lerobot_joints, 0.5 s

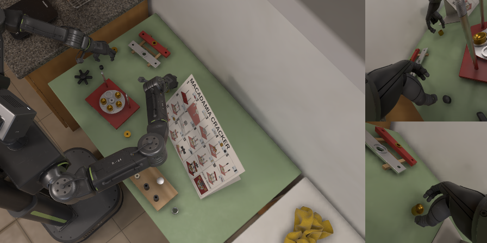R joints 93 22 -111 78 63 -49 63, 646 -61 41, -1 0 -100, 99 16 -1, 46, tips 13 11 105, 20 70 106, 5 68 105, -9 34 56, -18 32 50. L joints 108 60 -124 113 71 -36 33, 519 210 70, 1 0 -100, -86 51 -1, 45, tips 13 -11 104, 20 -68 105, 5 -68 105, -8 -34 56, -18 -32 50. Torso joints 647. Base. Camera 186 -569 1550, 25 21 -94, 74 -67 4
{"right_j1.pos": 92.7, "right_j2.pos": 21.7, "right_j3.pos": -110.8, "right_j4.pos": 77.7, "right_j5.pos": 62.7, "right_j6.pos": -48.6, "right_j7.pos": 63.2, "right_grip.pos": 57, "right_thumb_x.pos": 13.0, "right_thumb_y.pos": 10.6, "right_thumb_z.pos": 104.5, "right_index_x.pos": 19.6, "right_index_y.pos": 70.4, "right_index_z.pos": 105.7, "right_middle_x.pos": 5.3, "right_middle_y.pos": 67.9, "right_middle_z.pos": 105.4, "right_ring_x.pos": -8.6, "right_ring_y.pos": 33.7, "right_ring_z.pos": 55.6, "right_little_x.pos": -17.9, "right_little_y.pos": 32.5, "right_little_z.pos": 49.7, "left_j1.pos": 108.1, "left_j2.pos": 59.9, "left_j3.pos": -123.5, "left_j4.pos": 113.4, "left_j5.pos": 70.7, "left_j6.pos": -36.3, "left_j7.pos": 32.8, "left_grip.pos": 55, "left_thumb_x.pos": 12.8, "left_thumb_y.pos": -10.8, "left_thumb_z.pos": 104.0, "left_index_x.pos": 20.5, "left_index_y.pos": -67.7, "left_index_z.pos": 105.2, "left_middle_x.pos": 5.4, "left_middle_y.pos": -68.1, "left_middle_z.pos": 105.0, "left_ring_x.pos": -8.2, "left_ring_y.pos": -33.7, "left_ring_z.pos": 55.5, "left_little_x.pos": -17.9, "left_little_y.pos": -32.5, "left_little_z.pos": 50.0, "t1.pos": 646.8, "forward.pos": 0.0, "left.pos": 0.0, "turn_left.pos": 0.0}

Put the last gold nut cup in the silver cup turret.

{"right_j1.pos": 90.5, "right_j2.pos": 21.2, "right_j3.pos": -111.1, "right_j4.pos": 76.4, "right_j5.pos": 60.7, "right_j6.pos": -47.3, "right_j7.pos": 64.0, "right_grip.pos": 37, "right_thumb_x.pos": 12.1, "right_thumb_y.pos": 18.2, "right_thumb_z.pos": 104.5, "right_index_x.pos": 19.6, "right_index_y.pos": 60.9, "right_index_z.pos": 105.7, "right_middle_x.pos": 5.2, "right_middle_y.pos": 58.1, "right_middle_z.pos": 105.4, "right_ring_x.pos": -8.6, "right_ring_y.pos": 33.7, "right_ring_z.pos": 54.9, "right_little_x.pos": -17.7, "right_little_y.pos": 32.5, "right_little_z.pos": 49.8, "left_j1.pos": 108.1, "left_j2.pos": 59.9, "left_j3.pos": -123.5, "left_j4.pos": 113.4, "left_j5.pos": 70.7, "left_j6.pos": -36.3, "left_j7.pos": 32.8, "left_grip.pos": 56, "left_thumb_x.pos": 12.7, "left_thumb_y.pos": -10.9, "left_thumb_z.pos": 104.0, "left_index_x.pos": 20.4, "left_index_y.pos": -67.9, "left_index_z.pos": 105.2, "left_middle_x.pos": 5.3, "left_middle_y.pos": -67.4, "left_middle_z.pos": 105.0, "left_ring_x.pos": -8.3, "left_ring_y.pos": -33.7, "left_ring_z.pos": 55.6, "left_little_x.pos": -17.6, "left_little_y.pos": -32.5, "left_little_z.pos": 49.6, "t1.pos": 646.9, "forward.pos": 0.0, "left.pos": 0.0, "turn_left.pos": 0.0}
